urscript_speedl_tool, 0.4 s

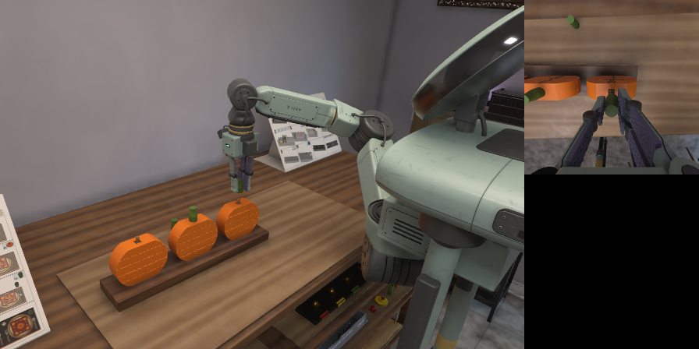R -37 457 943, 0 100 0, 73 0 68, 20. Base. Camera 654, 2 41 91, 100 -6 0

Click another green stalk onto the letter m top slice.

speedl(in_tool([0.000, 0.001, 0.056, 0.00, 0.00, 0.00]), a=5)
rq_move(232)
set_base([0.000, 0.000, 0.000])
